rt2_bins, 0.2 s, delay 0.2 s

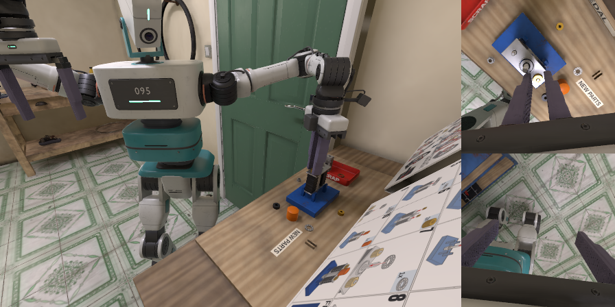R 304 -166 1158, 0 0 -100, 0 -100 0, 128. L 266 512 983, 0 0 -100, 99 17 0, 20. Camera 784 307 1309, -88 -6 -48, -5 100 -2

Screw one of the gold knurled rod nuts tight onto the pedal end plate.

0 128 128 128 128 128 128 0 128 128 128 128 128 213 214
